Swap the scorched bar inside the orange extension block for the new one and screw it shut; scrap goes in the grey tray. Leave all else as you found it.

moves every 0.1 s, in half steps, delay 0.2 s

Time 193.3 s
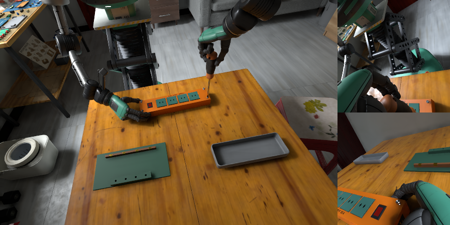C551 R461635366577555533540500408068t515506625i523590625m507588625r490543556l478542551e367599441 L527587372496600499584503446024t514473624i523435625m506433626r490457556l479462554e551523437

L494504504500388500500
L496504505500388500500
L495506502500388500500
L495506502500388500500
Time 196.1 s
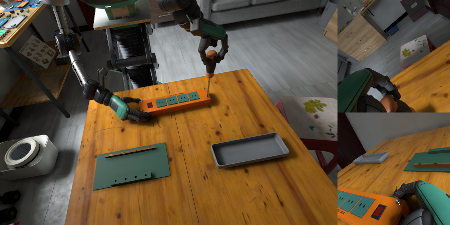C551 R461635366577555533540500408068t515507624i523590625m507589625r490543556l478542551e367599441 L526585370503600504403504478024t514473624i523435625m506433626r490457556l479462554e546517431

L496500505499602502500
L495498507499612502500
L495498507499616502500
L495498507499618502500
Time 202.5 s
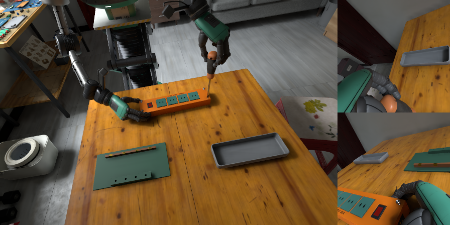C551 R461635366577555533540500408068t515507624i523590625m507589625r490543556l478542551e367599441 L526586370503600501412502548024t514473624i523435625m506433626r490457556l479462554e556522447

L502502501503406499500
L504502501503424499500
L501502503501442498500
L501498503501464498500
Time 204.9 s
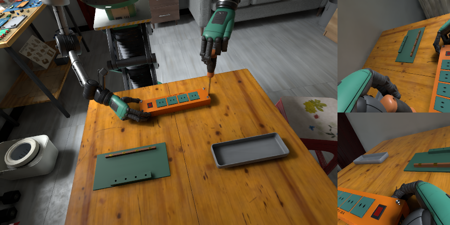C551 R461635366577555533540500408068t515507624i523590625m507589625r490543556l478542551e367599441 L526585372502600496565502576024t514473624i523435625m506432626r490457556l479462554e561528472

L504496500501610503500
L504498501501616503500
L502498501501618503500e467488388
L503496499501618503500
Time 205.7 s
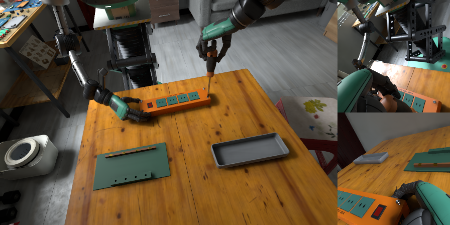C551 R461635366577555533540500408068t515507624i523590625m507589625r490543556l478542551e367599441 L527585373495600498576502436024t514473624i523435625m506432626r490457556l479462554e549523435

L501498498503584499500
L501496498503564499500
L501498498501546498500
L500498500501526498500
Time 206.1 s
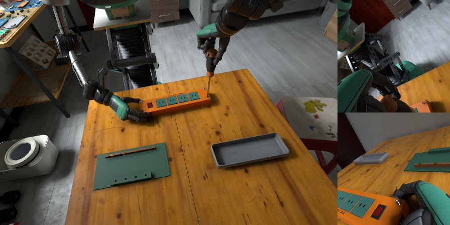C551 R461635366577555533540500408068t515507624i523590625m507589625r490543556l478542551e367599441 L528584372495600502527503404024t514473624i523435625m506432626r490457556l479462554e542521426

hold
hold
L500500500500500500500
hold
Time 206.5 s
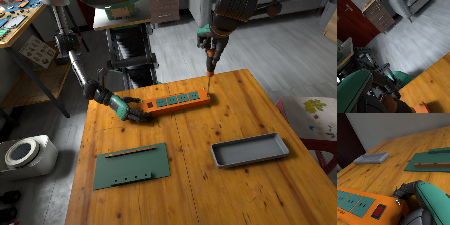C551 R461635366577555533540500408068t515507624i524590625m507589625r490543556l478542551e367599441 L528585372496600502515503401024t514473624i523435625m506432626r490457556l479462554e541521425

hold
L500504500
L501510498502502501500
L501514498
L500512500
hold
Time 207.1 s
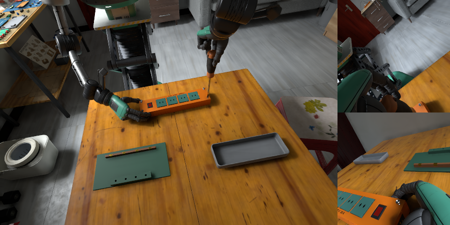C551 R461635366577555533540500408068t515507624i523590625m507589625r490543556l478542551e367599441 L528587371496600503514504401024t514473624i523435625m506432626r490457556l479462554e541522424

hold
hold
L500504500500490500500
L499504502500480500500e504498506
L501504503500464500500
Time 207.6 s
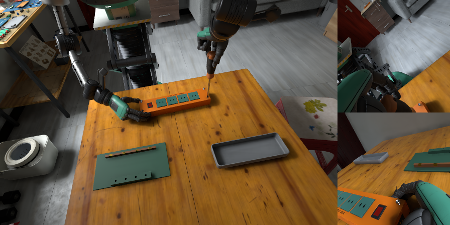C551 R461635366577555533540500408068t515507624i523590625m507589625r490543556l478542551e367599441 L528587372496600503516504401024t514473624i523435625m506432626r490457556l479462554e541522424

L500504504500450500500
L500504504500434500500
L500504504498420499500e535502542
L500504506500406500500
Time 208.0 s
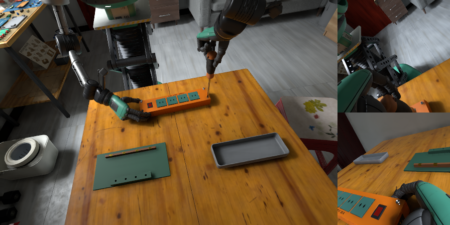C551 R461635366577555533540500408068t515507624i523590625m507589625r490543556l478542551e367599441 L527587372495600501547503412024t514473624i523435625m506432626r490457556l479462554e544523427

L497504507500394500500
L496504505500388500500e552502592
L496504505500388500500
L494504504500388500500
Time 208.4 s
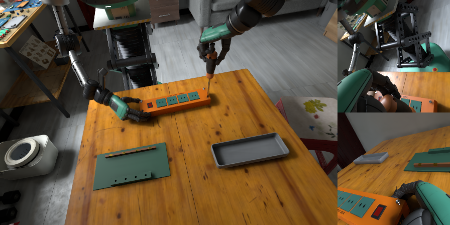C551 R461635366577555533540500408068t515507624i523590625m507589625r490543556l478542551e367599441 L527586373496600498593502463024t514473624i523435625m506433626r490457556l479462554e553523442

L495504502500388500500
L495504502500386500500
L496506500500388500500
L496506500497398501500
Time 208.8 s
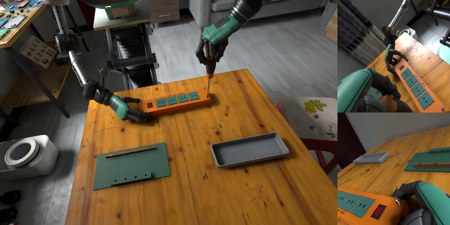C551 R461635366577555533540500408068t515507624i523590625m507589625r490543556l478542551e367599441 L526586373500600496592502539024t514473624i523435625m506433626r490457556l479462554e560525462

L494506500498408499500
L494506498500414500500
L497506497500414500500
L497506497500414500500
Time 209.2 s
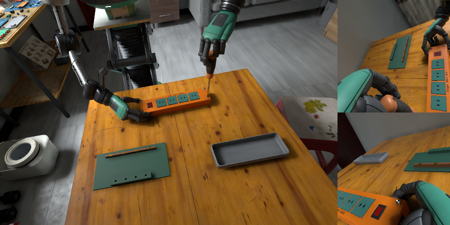C551 R461635366577555533540500408068t515507624i523590625m507589625r490543556l478542551e367599441 L525586372502600496548502587024t514473624i523435625m506433626r490457556l479462554e561528474

L497506497500410500500
Rt504529496m499483497 L498506495499406497500e502484458
L500506496499400497500
L502504494501394498500
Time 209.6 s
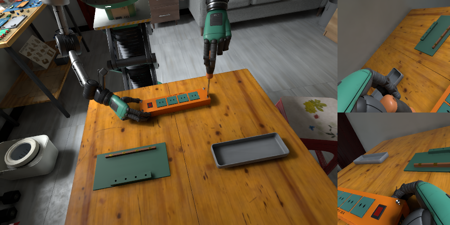C551 R461635366577555533540500408068t515507624i523590625m507589625r490543556l478542551e367599441 L525586372504600498489503599024t514473624i523435625m506433626r490457556l479462554e561527472

L502506494501388498500e480470389
L504504495501386498500
L506504496501388496500e457472382
L505504498503388497500
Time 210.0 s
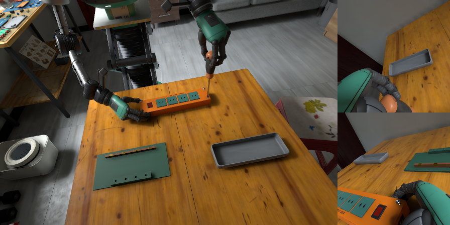C551 R461635366577555533540500408068t516507624i523590625m506588625r490543556l478542551e367598441 L525586370504600500423503564024t514473624i523435625m506433626r490457556l479462554e557522452

L505504498503394497500
L503504499501406498500
L502504501501424498500e467500448
L503504503503442499500e474490464
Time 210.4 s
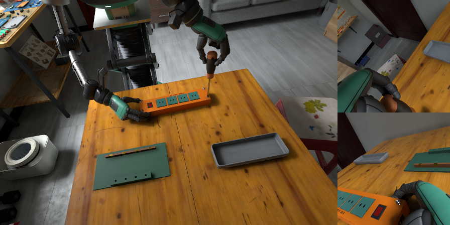C551 R461635366577555533540500408068t516506624i523590625m506588625r490543556l478542551e367599441 L526586370503600503400503497024t514473624i523435625m506433626r490457556l479462554e549521434

L502500501503464499500
L502492501500486500500
L500488500500504500500e499488502
L499488502500518500500
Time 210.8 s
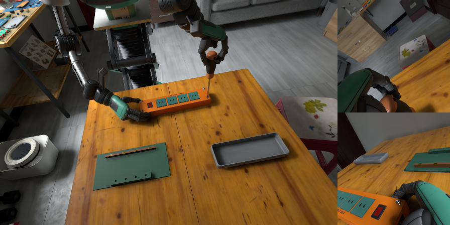C551 R461635366577555533540500408068t516506624i523590625m506588625r490543556l478542551e367599441 L526586370502600505405503470024t514473624i523435625m506433626r490457556l479462554e545519429

L497494501500538500500
Rt502530497m499484498 L497498501500562500500
L496498500499584502500
L494498504499602502500
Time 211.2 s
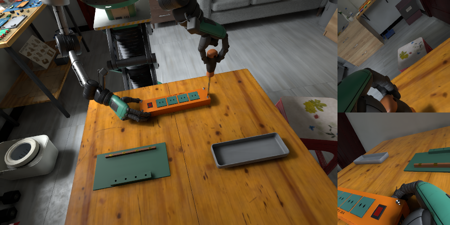C551 R461635366577555533540500408068t516506624i523590625m506588625r490543556l478542551e367599441 L526585370503600504400504495024t514473624i523435625m506433626r490457556l479462554e548517433

L493500506499612502500
L495500507499616502500
L497500507499616502500
L497498507499618502500
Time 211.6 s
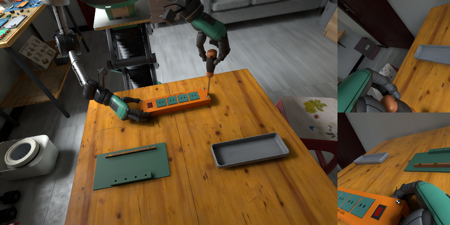C551 R461635366577555533540500408068t515506625i523590625m506588625r490543556l478542551e367599441 L525585371505600502424503565024t514473624i523435625m506433626r490457556l479462554e557521452

L498498506497612503500
L500498506499604504500
L502498505499596504500
L503498503499592504500
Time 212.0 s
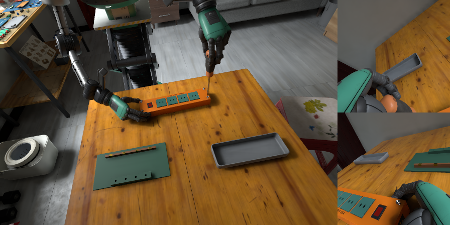C551 R461635366577555533540500408068t515506625i523590625m506588625r490543556l478542551e367599441 L524585372505600498483502599024t514473624i523435625m506433626r490457556l479462554e561527472

L505498504499588504500
L506498502499586504500
L506496502499588504500e502486468
L506498502500592504500
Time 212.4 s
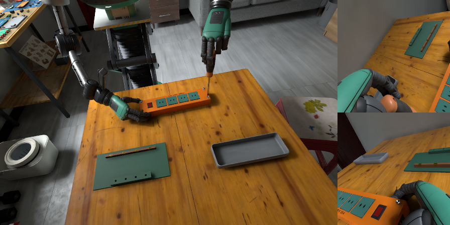C551 R461635366577555533540500408068t515506625i523590625m506588625r490543556l478542551e367599441 L525585373503600496546502589024t514473624i523435625m506433626r490457556l479462554e561528475

L504496500499602504500
L504498500501610503500
L505496498501616503500e477480390
L505496498501618503500
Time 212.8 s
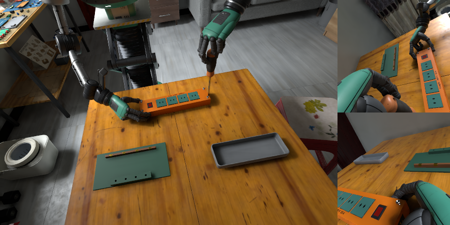C551 R461635366577555533540500408068t515506625i523590625m506588625r490543556l478542551e367598441 L526585373499600495595502531024t514473624i523435625m506433626r490457556l479462554e560525461

L506496496501618503500
L503498497502618501500e448492391
L501498496502614501500
L500498494503610499500e443492415
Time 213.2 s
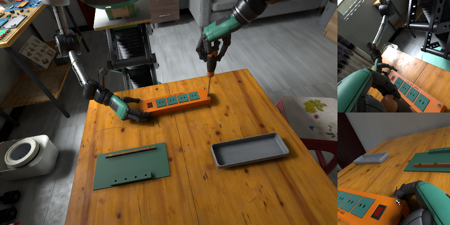C551 R461635366577555533540500408068t515506625i523590625m506588625r490543556l478542551e367599441 L527585373495600497592503461024t514473624i523435625m506433626r490457556l479462554e552523439

L500498494503598499500
L500498496501584498500
L501498498501564498500
L501498498501546498500e482492480
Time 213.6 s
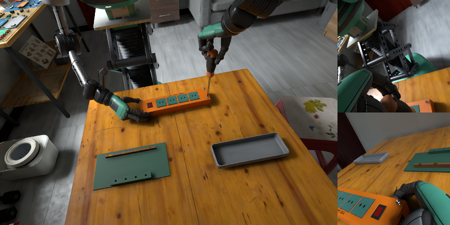C551 R461635366577555533540500408068t515506625i523590625m506588625r490543556l478542551e367599441 L528585372494600501542503409024t514473624i523435625m506433626r490457556l479462554e543522426

L501498498503526499500
L500498500
L497498501500502500500
hold
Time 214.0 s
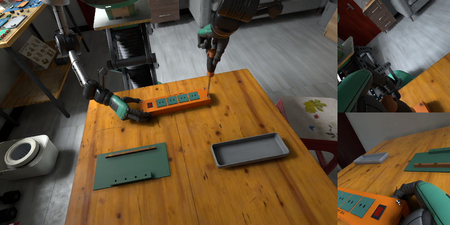C551 R461635366577555533540500408068t515506625i523590625m506588625r490543556l478542551e367599441 L528585372496600503515504401024t514473624i523435625m506433626r490457556l479462554e540521424

L500498500
hold
L500502500
L498508499500502500500
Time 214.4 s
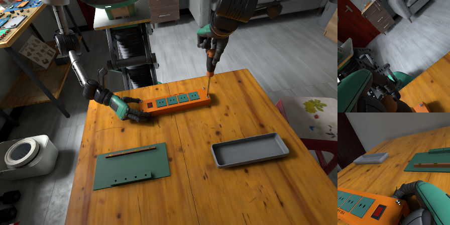C551 R461635366577555533540500408068t515506625i523590625m506588625r490543556l478542551e367599441 L528585372495600503514503401024t514473624i523435625m506433626r490457556l479462554e541521424

L498510499
L498510499
L500506500
hold
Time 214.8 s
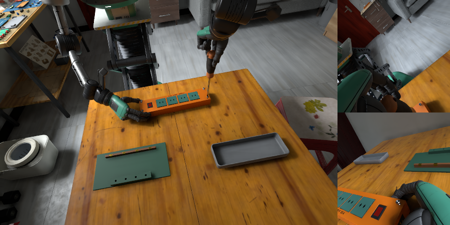C551 R461635366577555533540500408068t515506625i523590625m506588625r490543556l478542551e367599441 L527586371496600503514503401024t514473624i523435625m506433626r490457556l479462554e540521424

hold
Rt502530496m500484497 L499504502500490500500
L499502502500480500500
L501502503500464500500
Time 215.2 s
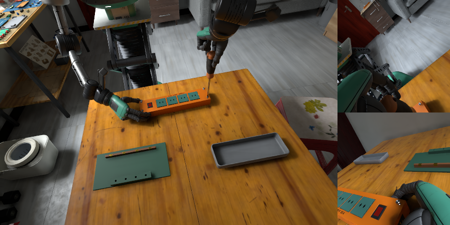C551 R461635366577555533540500408068t515506625i523590625m506588625r490543556l478542551e367599441 L527586371496600503514503401024t514473624i523435625m506433626r490457556l479462554e540522424

L501502503500450500500e516502519
L500502504500434500500
L500502504500420500500
L500504504500404500500e544504558
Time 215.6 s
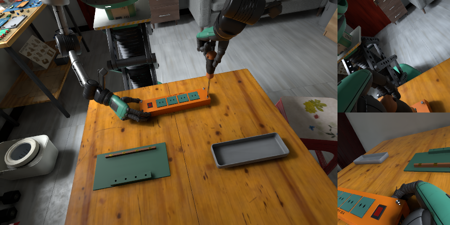C551 R461635366577555533540500408068t515506625i523590625m506588625r490543556l478542551e367599441 L527586372495600501546503411024t514473624i523435625m506433626r490457556l479462554e544522427

L498502506500394500500
L496502505500390500500
L496502505500388500500e549506599
L497504503500388500500
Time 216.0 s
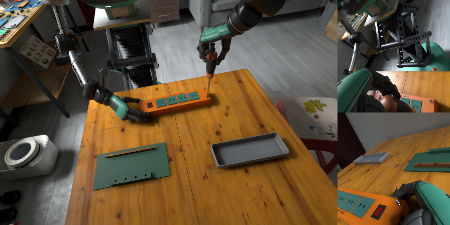C551 R461635366577555533540500408068t515507625i523590625m506588625r490543556l478542551e367599441 L527586372496600498593503462024t514473624i523435625m506433626r490457556l479462554e553523441

L497504503499388502500
L495504502499388502500
L496504500500388500500
L496504500500396500500
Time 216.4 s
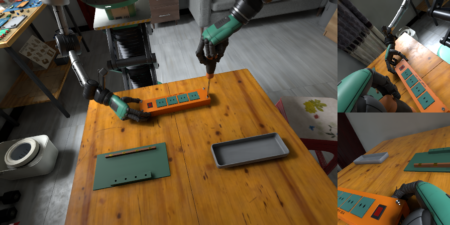C551 R461635366577555533540500408068t515507625i523590625m506588625r490543556l478542551e367599441 L526586373498600496596503529024t514473624i523435625m506433626r490457556l479462554e560525462

L496504500498408499500
L494504498498414499500
L494504498500414500500
L496504499500414500500
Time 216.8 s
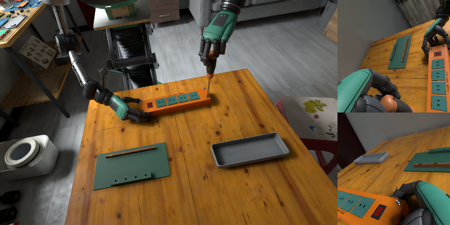C551 R461635366577555533540500408068t515507624i523590625m506588625r490543556l478542551e367599441 L525586372502600496549503587024t514473624i523435625m506433626r490457556l479462554e561528474

L499504497500410500500
L500504496499406497500e502484458
L500504494499400497500
L502504494501394498500
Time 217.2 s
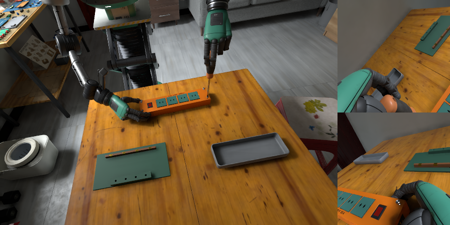C551 R461635366577555533540500408068t515507624i523590625m506588625r490543556l478542551e367599441 L525586372504600498489503599024t514473624i523435625m506433626r490457556l479462554e561527472

L501504496501390498500e481466391
L501504496501388496500
L504504495501386496500
L503504497501386496500e453488391
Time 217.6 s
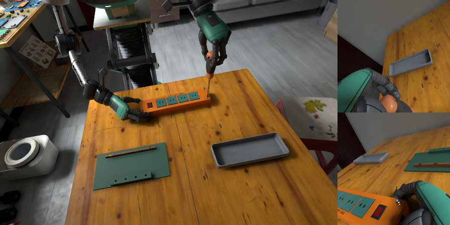C551 R461635366577555533540500408068t515507624i523590625m506588625r490543556l478542551e367599441 L525586371504600500424503565024t514473624i523435625m506433626r490457556l479462554e557521452

L504502500501394496500
L504502500503408499500e459502430
L503502499503424499500
L502502501503442499500e472498461
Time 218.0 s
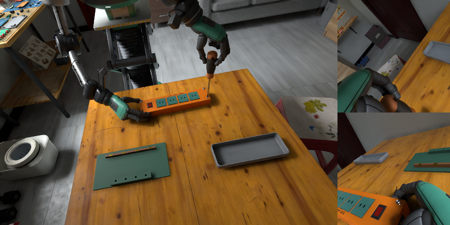C551 R461635366577555533540500408068t515507624i523590625m506588625r490543556l478542551e367599441 L526586370503600503400503498024t514473624i523435625m506433626r490457556l479462554e549520434

L501498503501464498500
L502490501500486500500e492484493
L500486500e497480501
L500488500500502500500
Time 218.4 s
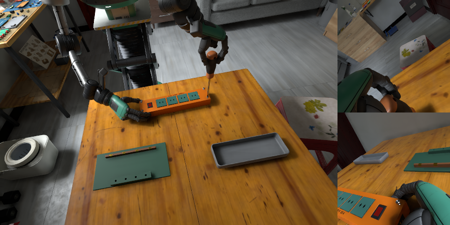C551 R461635366577555533540500408068t515506624i523590625m506588625r490543556l478542551e367599441 L526586370502600505405504470024t514473624i523435625m506433626r490457556l479462554e545519430

hold
hold
Rt501522498i499488500m500488498 L500480500500502500500
Rt500508500i500496500m500496500 L497464501500508500500e500474506
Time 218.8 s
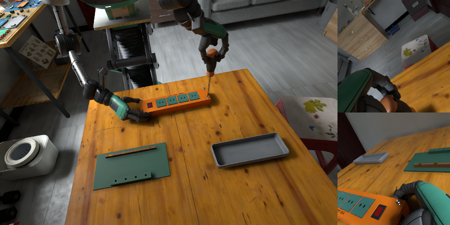C551 R461635366577555533540500408068t515506624i523590625m506588625r490543556l478542551e367599441 L526584370502600505404503471024t514473624i523435625m506433626r490457556l479462554e545517430

Rt500499500i500501500m500501500 L490462503500530500500e503464514
R497498501i500501500m500501500 L483476504500552500500e513474527
R486494499t500499500i500502500m500502500 L478488506502574501500e526490543
R472488495t500499500i500502500m500502500 L476494507502588501500e534500555
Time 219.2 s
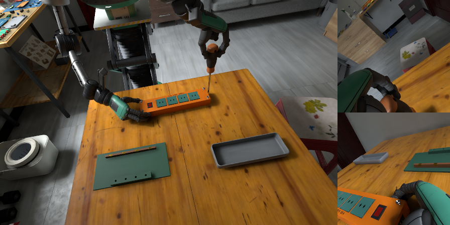C551 R461635366577555533540500408071t515504624i523592625m506590625r490543556l478542551e367599441 L525579370503600504401504484024t514473624i523435625m506433626r490457556l479462554e546512433

R462484493t500493500i500506500m500505500r500499501l500499501 L473498509500594500500
R461482495499500502500i500506500m500505500r500498504l500499504 L473496509499596502500
R458480503496502509500i500502500r500499503l500499503e473494513 L473496509499598502500
R458480509495504517500i500498500r500499506l501499505 L474496511501598503500
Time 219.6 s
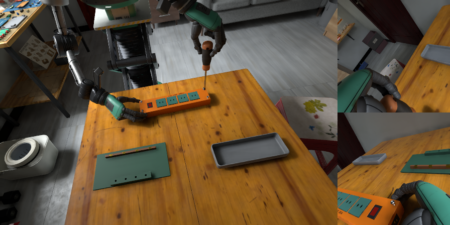C551 R455633365577555533540500408081t515500624i523597625m506594625r490542557l478541552e362598442 L520578372506600503410504544024t514473624i523435625m506433626r490457556l479462554e553514445

R460480521492504525500r500499505l501499504 L474496511499596502500
R467484530492504531500r500499505l501499504 L476498512499596502500
R471484534490506535500r500500502l500500502 L477498510499598502500
R474484533490506535500r500500502l500500501 L478500511500598504500
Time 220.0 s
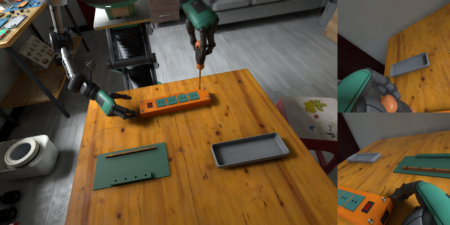C551 R446629368567569528537502407084t515497624i523596625m506596625r490540564l479539558e355597447 L514577374506600499467503594024t514473624i523435625m506433626r490457556l479462554e559520462

R474486533488506536500 L479500509500598504500
R474488533488506536500 L481502510499596504500
R473488535490506537500 L481502510499596504500
R472488532490506535500 L482502508499598504500
